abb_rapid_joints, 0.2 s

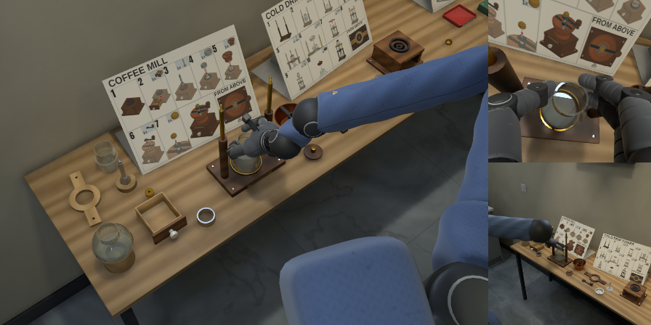R joints 97 66 -125 119 -28 -46 -157, 792 -422 911, 72 -8 -69, 6 -98 18, 33, tips 0 -29 176, 15 21 175, -15 32 178. Torso joints 751. Base. Camera 51 143 2059, 47 -36 -81, -61 -79 0
MoveAbsJ [97.0,66.1,-124.8,119.2,-27.7,-46.5,-156.7], vmax, fine, tool0;
g_MoveTo 33.4;
Set_thumb [0.0,-29.4,175.8];
Set_index [15.2,21.2,175.4];
Set_middle [-15.2,31.9,178.0];
Set_torso [750.9];
Set_base [0.0,0.0,0.0];

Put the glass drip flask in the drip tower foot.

g_MoveTo 36.3;
Set_thumb [0.0,-31.2,176.0];
Set_index [15.2,23.8,175.5];
Set_middle [-15.2,34.1,178.1];
